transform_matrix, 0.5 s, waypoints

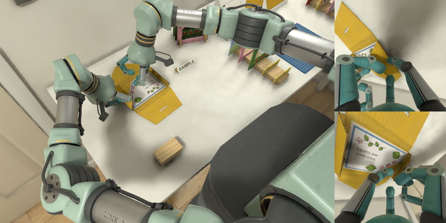R 606 62 856, -5 37 -93, -8 93 37, 10, tips 0 0 147, 17 9 108, -17 10 108. L 596 143 830, 4 -43 -90, -8 90 -43, 10, tips 0 -1 146, 17 -9 108, -17 -10 108. Base. Camera 116 297 1496, 43 -32 -84, -61 -79 -1
right matrix: -0.996 -0.077 -0.048 0.606 -0.089 0.925 0.369 0.062 0.016 0.372 -0.928 0.856; gripper: 0.010; thumb: 0.000 0.000 0.147; index: 0.017 0.009 0.108; middle: -0.017 0.010 0.108
left matrix: -0.996 -0.076 0.036 0.596 -0.084 0.900 -0.428 0.143 0.000 -0.430 -0.903 0.830; gripper: 0.010; thumb: 0.000 -0.001 0.146; index: 0.017 -0.009 0.108; middle: -0.017 -0.010 0.108
base: 0.000 0.000 0.000

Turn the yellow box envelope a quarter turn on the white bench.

right matrix: -0.981 -0.077 -0.179 0.623 -0.133 0.937 0.324 -0.047 0.143 0.341 -0.929 0.852; thumb: 0.000 -0.001 0.147; middle: -0.017 0.010 0.109
left matrix: -0.996 -0.081 0.026 0.572 -0.085 0.933 -0.351 0.145 0.004 -0.352 -0.936 0.824; middle: -0.016 -0.009 0.109
base: 0.000 0.000 -0.001
